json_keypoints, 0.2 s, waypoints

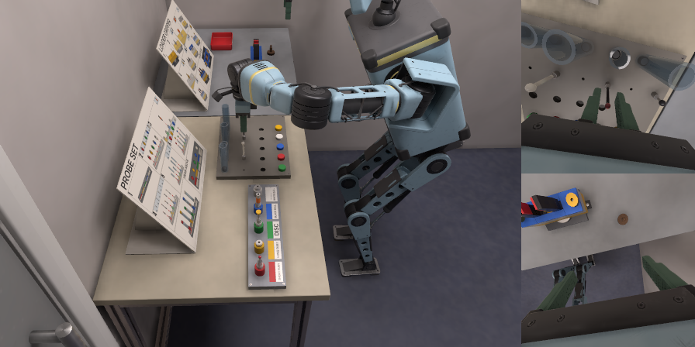R 380 -441 218, 0 0 -100, 0 -100 0, 110. L 557 123 60, 1 0 -100, 1 -100 0, 25. Base. Camera 516 1237 935, -1 -71 -70, -100 2 0
{"right": {"points": [380.0, -440.5, 337.7, 380.3, -375.6, 217.7, 380.2, -505.6, 217.7]}, "left": {"points": [556.1, 123.1, 180.3, 556.9, 100.5, 60.3, 556.6, 145.3, 60.2]}, "base": [0.0, 0.0, 0.000]}

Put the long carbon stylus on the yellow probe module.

{"right": {"points": [380.0, -440.5, 337.6, 380.3, -375.6, 217.6, 380.2, -505.6, 217.7]}, "left": {"points": [556.1, 123.6, 173.3, 556.9, 101.0, 53.3, 556.7, 145.8, 53.2]}, "base": [0.1, 0.1, 0.000]}
